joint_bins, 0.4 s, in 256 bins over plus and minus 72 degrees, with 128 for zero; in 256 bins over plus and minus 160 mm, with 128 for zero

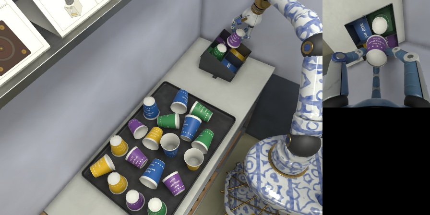R joints 90 37 31 61 -5 73 10, 290 -549 250, 29 -11 -95, 24 -95 18, 49, tips 0 -33 146, 28 16 146, -28 16 146. Torso joints 461. Base. Camera 439 492 1111, 16 -54 -83, -98 -17 -7

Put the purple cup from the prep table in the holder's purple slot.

122 143 123 112 129 123 139 62 128 128 128 128 128 128 128 128 128 128 128 128 128
